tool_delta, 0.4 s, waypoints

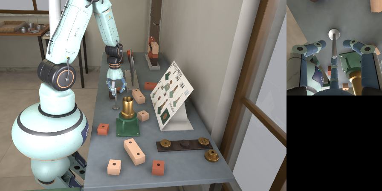R -138 609 1139, 0 100 0, 81 -1 -59, 47, tips 0 -31 147, 28 16 147, -27 16 147. Base. Camera 728, 2 48 87, 100 -4 0

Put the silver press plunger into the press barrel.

R500500500500500500483t500509500i492495500m508495500 B500500500
